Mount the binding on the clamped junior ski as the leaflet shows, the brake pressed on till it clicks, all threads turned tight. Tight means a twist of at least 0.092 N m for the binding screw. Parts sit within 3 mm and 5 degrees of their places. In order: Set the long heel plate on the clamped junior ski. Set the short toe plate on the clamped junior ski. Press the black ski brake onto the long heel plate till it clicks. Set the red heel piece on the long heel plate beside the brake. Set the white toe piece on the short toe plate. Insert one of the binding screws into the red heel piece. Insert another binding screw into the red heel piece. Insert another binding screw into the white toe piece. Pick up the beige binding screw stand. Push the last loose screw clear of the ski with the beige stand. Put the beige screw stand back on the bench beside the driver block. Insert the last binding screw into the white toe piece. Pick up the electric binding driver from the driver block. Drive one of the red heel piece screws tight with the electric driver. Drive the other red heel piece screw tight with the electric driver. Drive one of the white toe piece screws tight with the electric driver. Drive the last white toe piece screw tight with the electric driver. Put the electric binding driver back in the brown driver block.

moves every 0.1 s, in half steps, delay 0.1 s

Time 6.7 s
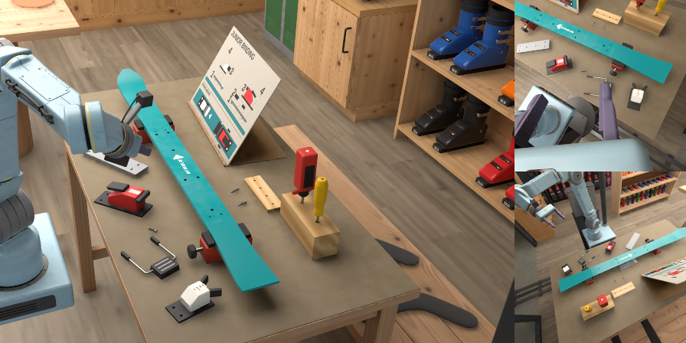C533 R455675534538563568588498453072e377643555

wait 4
Re495500494
hold
hold
R491496514502502499500
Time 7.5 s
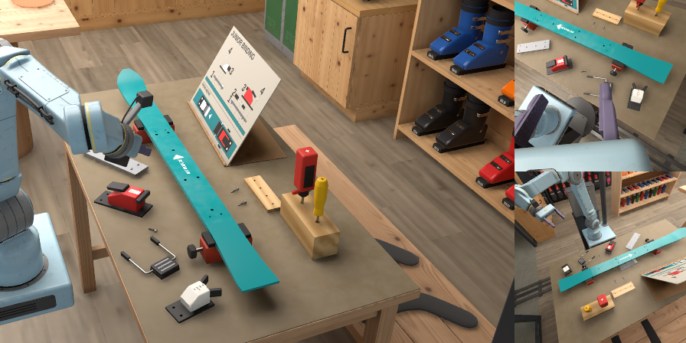C533 R455675534538563568588498453072e377643555

R479492528503506498500
R466486548506508498500
R458482561508510497500
R448478577509512496500e429496578
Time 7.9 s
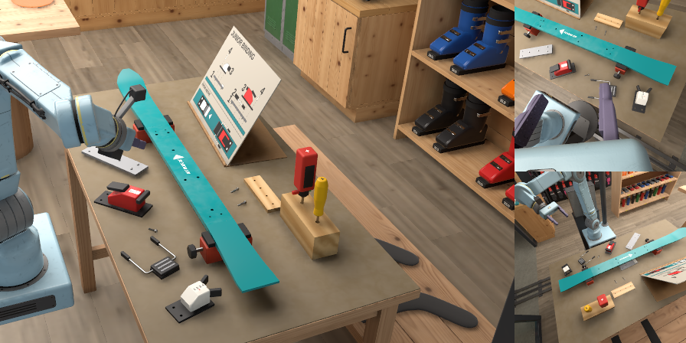C533 R449673543543559568586498448072e367642563

R440476587509514496500
R439476593509516496500
R437474592510516493500
R439474586510514493500
